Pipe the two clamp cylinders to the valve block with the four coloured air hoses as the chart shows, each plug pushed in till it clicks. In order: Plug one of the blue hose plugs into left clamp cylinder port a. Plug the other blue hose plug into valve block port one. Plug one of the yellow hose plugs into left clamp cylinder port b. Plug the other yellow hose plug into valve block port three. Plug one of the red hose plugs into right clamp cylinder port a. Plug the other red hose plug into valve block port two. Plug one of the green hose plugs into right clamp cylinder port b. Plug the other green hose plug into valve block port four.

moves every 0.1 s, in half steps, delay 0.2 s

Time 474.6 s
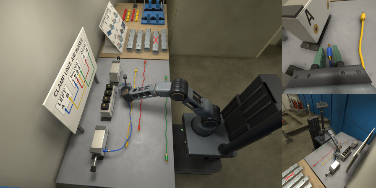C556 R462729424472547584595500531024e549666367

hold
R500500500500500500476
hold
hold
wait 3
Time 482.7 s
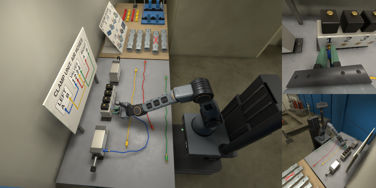C556 R454716359414547520509476597015e569649352

hold
R489498500
R504498499
R517498500
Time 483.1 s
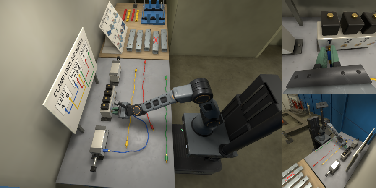C556 R453716359414547519508476597014e570649352

R528498500
R522500500
R508500499
hold
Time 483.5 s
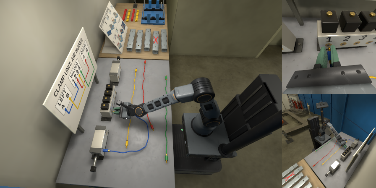C556 R456715359413545519509475597014e572647352

hold
R520492503498504501500
R541482511497510503500
R545478538495520504500
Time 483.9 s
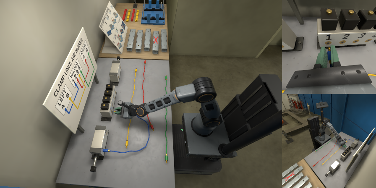C556 R458715359413545520509475597014e574646352

R531484567494530507500
R515490585492536507500
R503494587493538509500
R494498587494540507500
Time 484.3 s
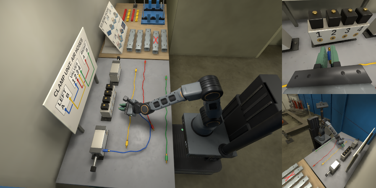C556 R465711369415543532525480595014e580644354

R492500583494540507500
R492498583495540509500
R494500580495540509500
R494500580493540509500
